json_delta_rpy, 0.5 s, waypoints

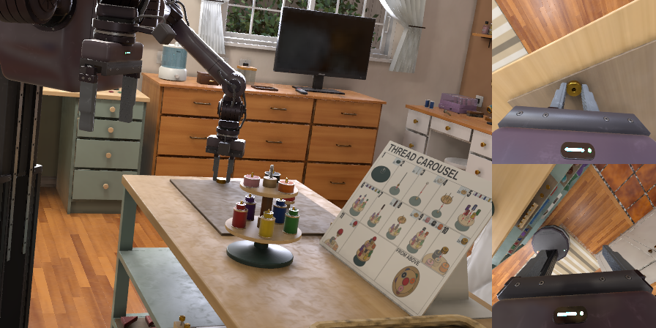R 366 -354 339, 0 0 -100, 0 -100 0, 110. L 215 637 24, -1 0 -100, 98 20 -1, 29. Base. Camera 914 -1335 542, -30 93 -22, 94 33 13

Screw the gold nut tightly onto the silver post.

{"right": {"position": {"x": 0.6, "y": 0.3, "z": -0.3}, "rotation": {"roll": 0.2, "pitch": -0.1, "yaw": -0.1}}, "left": {"position": {"x": 3.9, "y": -5.0, "z": 10.0}, "rotation": {"roll": 0.0, "pitch": 0.1, "yaw": -0.1}, "grip": 0.01}}
